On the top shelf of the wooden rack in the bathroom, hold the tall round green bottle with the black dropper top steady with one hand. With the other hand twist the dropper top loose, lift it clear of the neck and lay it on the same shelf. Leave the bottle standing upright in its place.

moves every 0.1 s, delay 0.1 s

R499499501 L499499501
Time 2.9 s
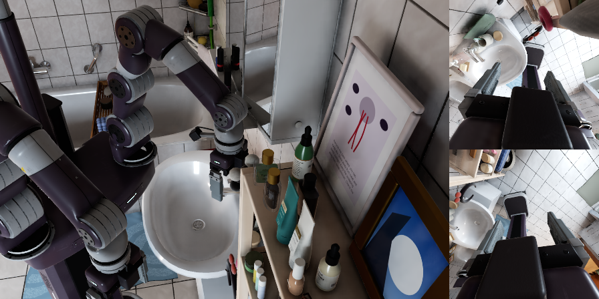C541 R450697362500600500443500418094e399607397 L504698441500600500444500417094e453607475

R499497501 L499497501
R499490501e500491500 L499490501e500491500
R499482501e500482500 L498482501e500482500
R498475501e499477500 L498475501e499477500
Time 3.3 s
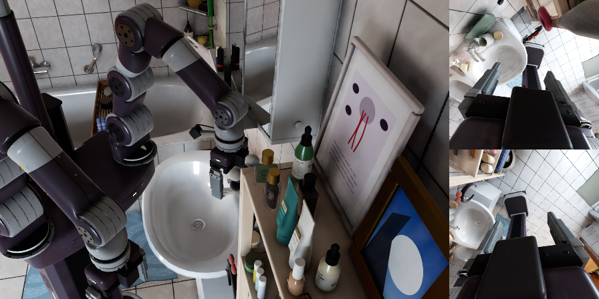C541 R450695362500600500443500418094e399606397 L504695441500600500444500417094e453605475

R498474501e498478501 L499474501e499478501
R499474501e499478501 L499474500e499479501
R500476500e500478500 L499477500e500478500
R499478500e501478500 L499478501e500478500
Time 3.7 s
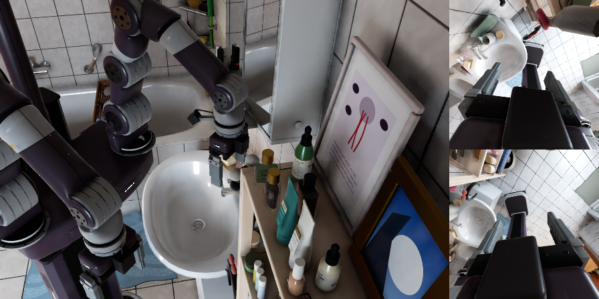C541 R450684362500600500443500418094e399596398 L503684441500600500444500417094e452596475

R499482500e501479499 L499481501e501478499
R499488501e502484499 L499488501e502483498
hold
hold
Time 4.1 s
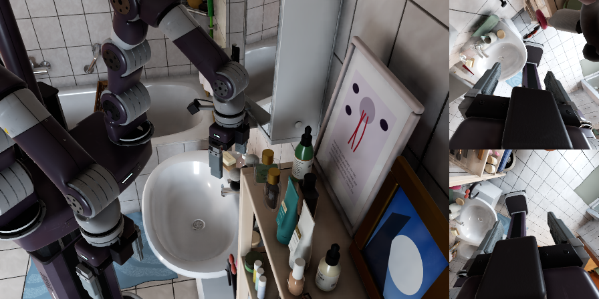C541 R450678362500600500443500418094e399587397 L504678441500600500444500417094e453587475

hold
hold
hold
R507494506497500496494 L504494499498500494495
R517488512494500492480 L511488497496500487486
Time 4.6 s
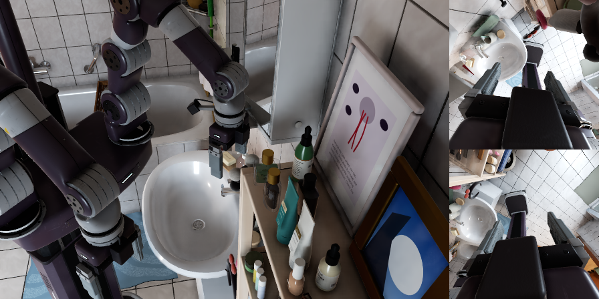C541 R450678362500600500443500418094e399587397 L504678441500600500444500417094e453587475

R528479519490500488500 L517481496493501480500
R536471524488500485487 L522476496491501475490
R541465527488499484500 L525471495489502473500
R543462527489499484486 L526468493487502473490
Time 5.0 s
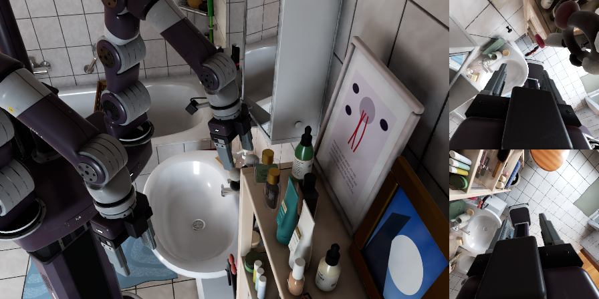C541 R461670369516598487443498418061e395585404 L511671439526596491445508417070e445585480

R546459527490499484500 L528466492485502474500
R546458526491499484489 L528464492484503475492
R545458526491498484500 L526465492484503477500
R545458526491498484500 L522466491484504478500
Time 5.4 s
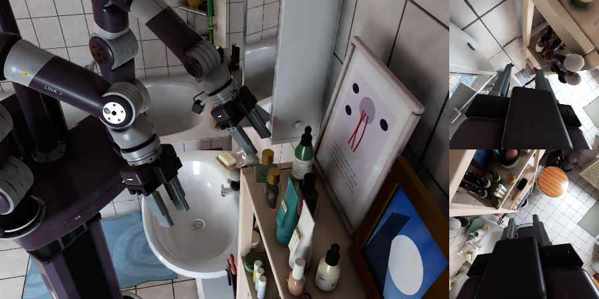C541 R480653380536589472443497418036e393584408 L523657436559576472445512417052e436584486

R545457526490498484500 L517469487484505480500
R546458526490498483500 L513473482484508482500
R548461525490498482500 L509478476484511484500
R551463524490499481500 L506482470483515486500
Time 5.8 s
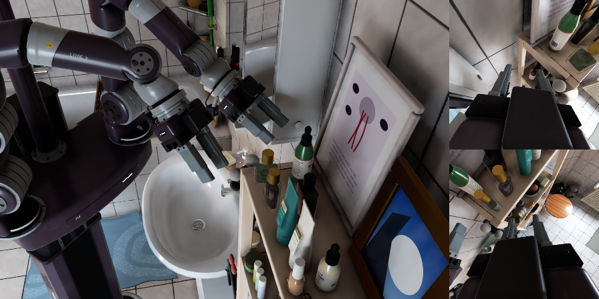C541 R499636392556574462445498416036e398585411 L531645431574548453442509419052e435584488

R554467521490499481500 L505489466484520489500
R554472518490499482500 L504496465486524493500
R547480514491499485500 L503502470490523497500
R537485510492499488500 L502505478492520498500
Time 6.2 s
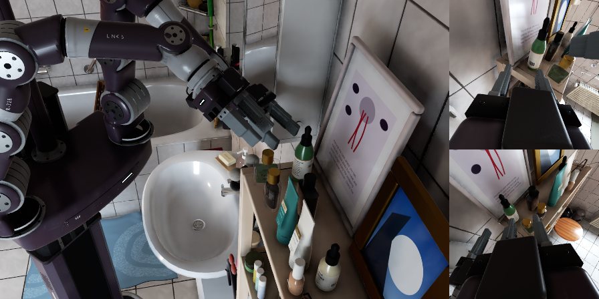C541 R521622401572552453446500416036e411590416 L533640417563524426423503436052e446585483

R524490506495499491500 L499504487495514499500
R512493504497499493500 L497502493496509499500
R503495501498500496500 L496500497498505499500
hold
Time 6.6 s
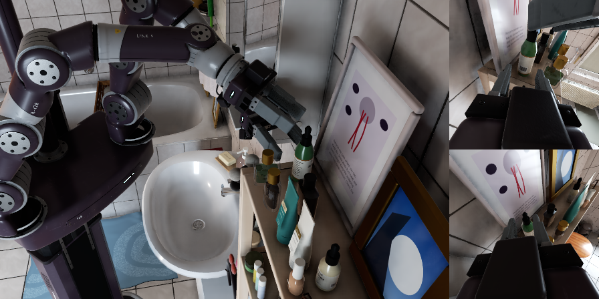C541 R534618404578539451446500416036e420594419 L535642411546516413411500454052e457588479

L498499499
hold
hold
hold
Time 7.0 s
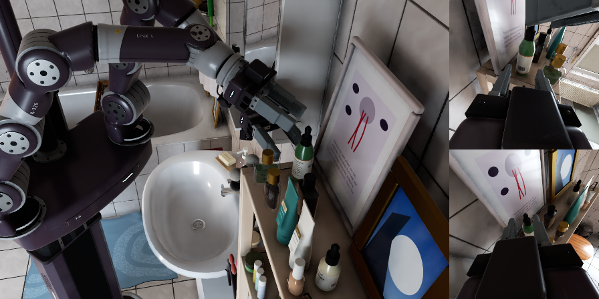C541 R534618404578537450446500416036e421595419 L534642410544516412411500455052e458588479

R497498499
R496497499 L496498500
hold
hold
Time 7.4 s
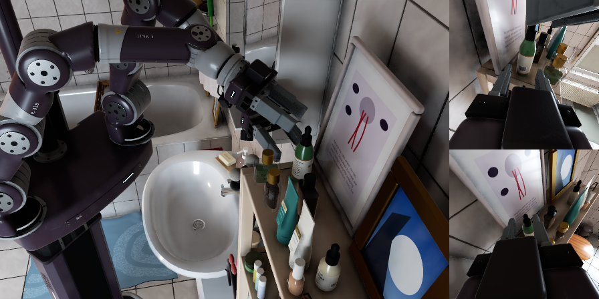C541 R534618404578537450446500416036e420595419 L534642410544516412411500455052e458588479

hold
L499499499
R500501498 L500499496499500499495
R504504495 L503500490497500498500
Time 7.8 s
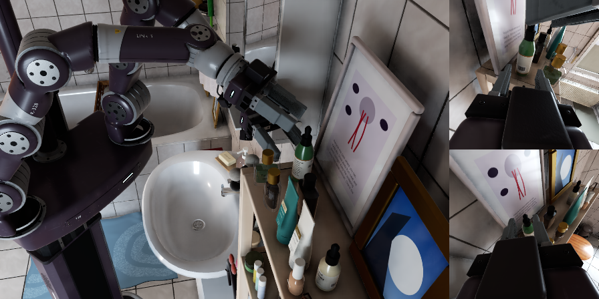C541 R534618404578537450446500416036e420595419 L534642410544516412411500455052e458588479

R508508492500500500497 L506501484496500498496
R511511490 L508502480496500498500
R511512490 L508502480497500499500
R508509493 L505501485
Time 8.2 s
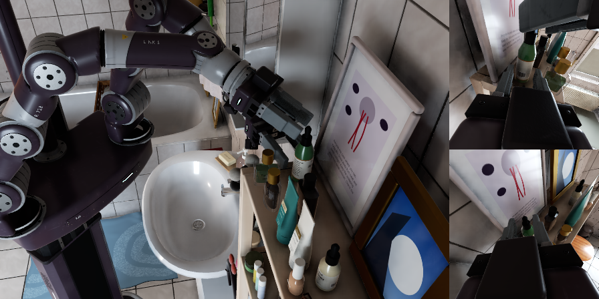C541 R538621401578538450446500416036e424597418 L537642404544510411411500455043e463591476

R503506497 L502499491
R499502499 L499498496
L498498498
hold
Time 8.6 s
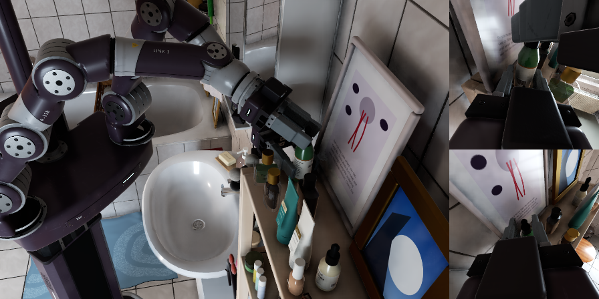C541 R541624399578538450446500416033e427598418 L540643400544509411411499455043e466592473

hold
hold
L498499499500500499477
R498499499
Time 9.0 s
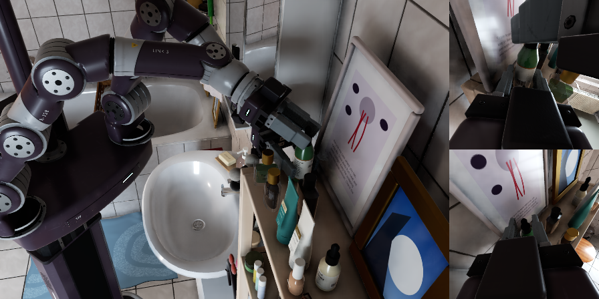C541 R541625399578538450446500416033e427599418 L540643399544509411411500455043e466592473

hold
hold
L498499500
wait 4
R497499500
hold
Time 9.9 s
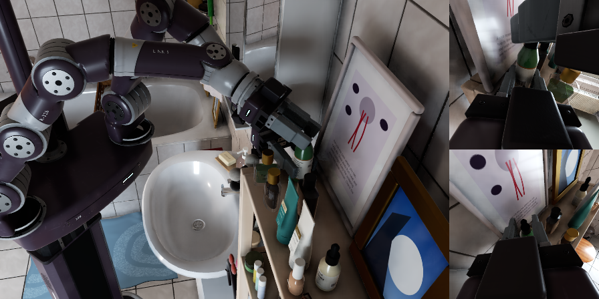C541 R541625399578538450446500416033e427599418 L540643399545509411411500455035e466592473

hold
R498499500
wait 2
R497498500
R496498500500500500476
hold
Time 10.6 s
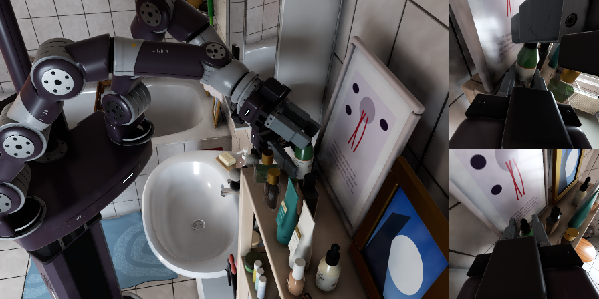C541 R540624399578538450446500416033e426598418 L540643399545509411411500455035e466592473

hold
hold
L498499500500500500500
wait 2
Re500505500 Le501499500
hold
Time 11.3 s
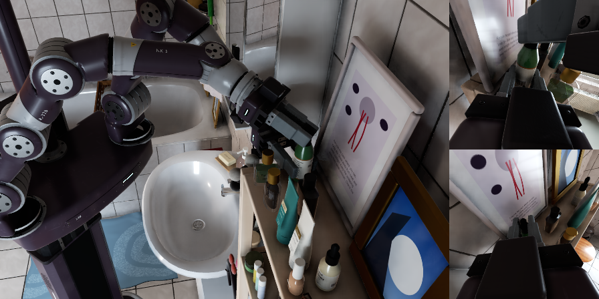C541 R540624399578538450446500416019e426598418 L540643399545509411411500455035e466592473

Re500510499 Le501500500
Re500513500 L498499499e501499499
Re500514499 Le501499499
Re501514500 Le501499499
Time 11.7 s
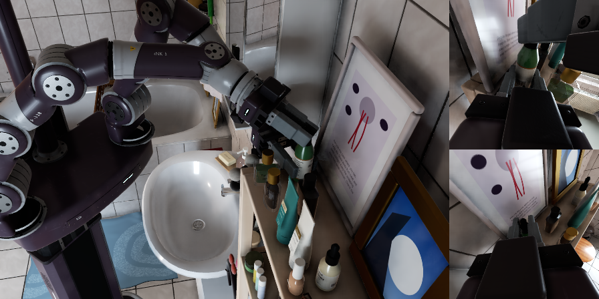C541 R540624399578538450446500416019e426602418 L540643400545509411411500455035e466592473

Re501515500 Le501500498
Re502516500 Le501500500
R500500501500488500500
R500502503500469501500
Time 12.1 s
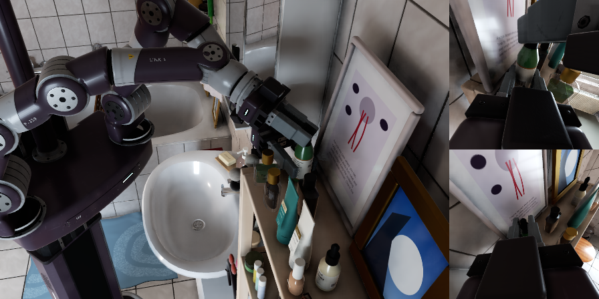C541 R540624399578538450446500416019e426608418 L540643399545509411411500455035e467592473

R498501503500466500500
R497500501501478500500
R499501502500486501500
R500501503500489500500
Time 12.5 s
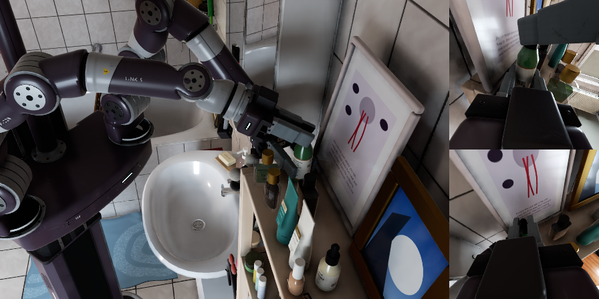C541 R540624400591538484482500402018e418600410 L539643399545509411411501455035e467592473

R499501503500489500500
R499502501500489500500
R499501501500489500500
R499501502500489500500
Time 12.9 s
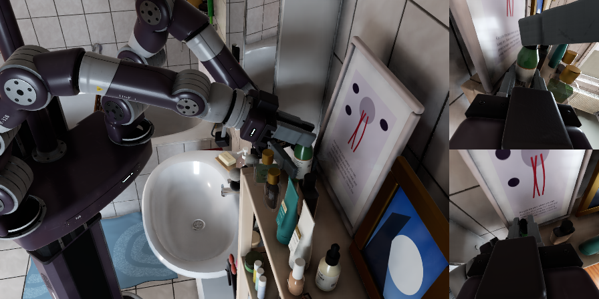C541 R540624400593537498498500400018e417597407 L540643399545510411411500455035e466592473

R499502502500485501500
R499502504500472501500
R498500505500463500500
R498500503500468499500
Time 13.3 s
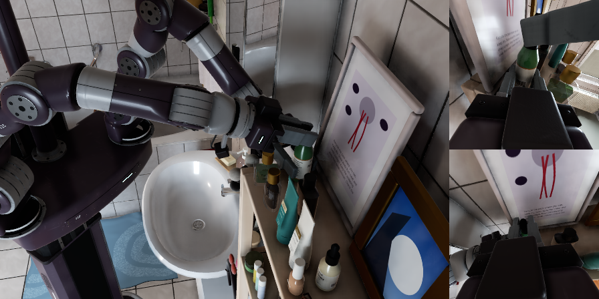C541 R540624401590538522524500403018e420603402 L540643399545510411411500455035e466592473

R498500502500479499513e523513482 Le502501500
R498500502500490500500
hold
hold
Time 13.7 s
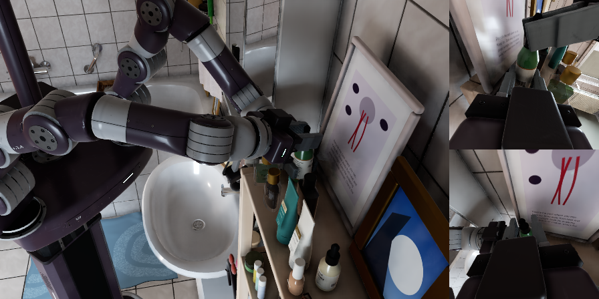C541 R540624402578538551555500416031e430610394 L540643399545509411411500455035e466592473

R498499501500506500500
R500500499500523500500
R500500497500535500500
R497499498500531500500
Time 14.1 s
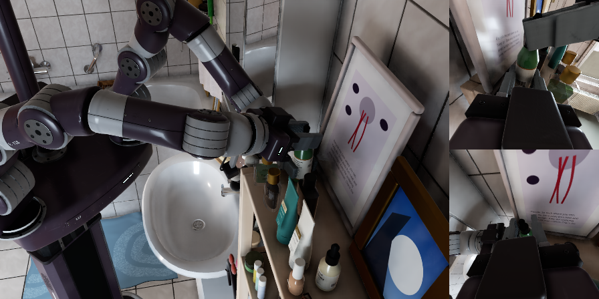C541 R541624401583538540543500410031e425607398 L540643399544509411411500455035e466592473

R497499498499523500500
R499500497499519500500
R500500497500518500500
R499499499500513500500
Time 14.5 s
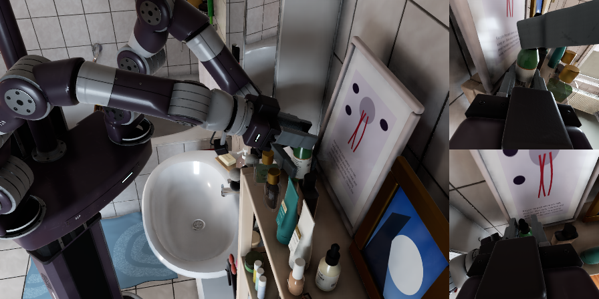C541 R540624401592538509510500401031e418599406 L539643400545509411411500455035e467592473

R498498500500506499500
R498498500
R498499499500501500500
R498501499500504501500
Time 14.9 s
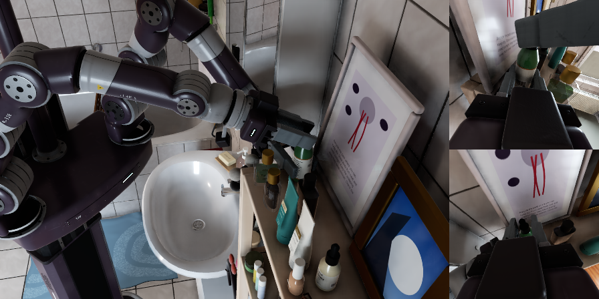C541 R541624400593537496495500400031e417595408 L540643399545509411411500455035e467592473

R498500499500508501500
R498498500500509500500
R498497499500510499500
R499499498500511499500
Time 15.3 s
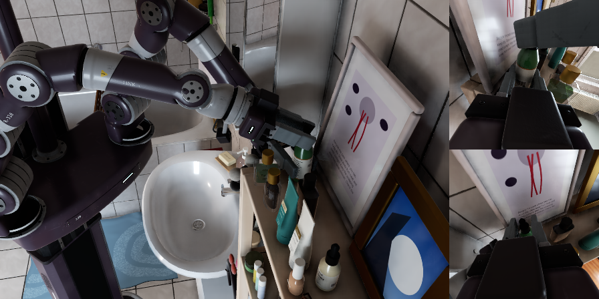C541 R541624400592538488487500401031e418596409 L540643399545509411411500455035e467592473

R499498498500511500500
R498498498500511500500
R498499499499510500500
R498499499499510499500
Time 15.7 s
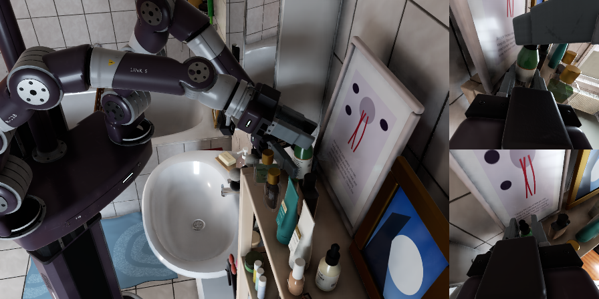C541 R541624400589538474472500404031e419600412 L540643399545509411411500455035e467592473

R498499498500513500500
R498499499500516500479
R498499499500512499500
hold
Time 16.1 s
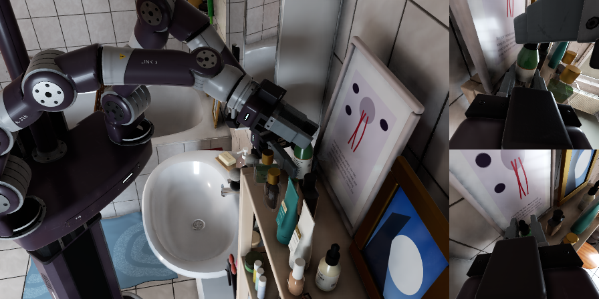C541 R540624399582538458454500411019e424603416 L540643399544509411410500455035e467592473

R498499499500501500500
hold
hold
Re501507500 Le501500501
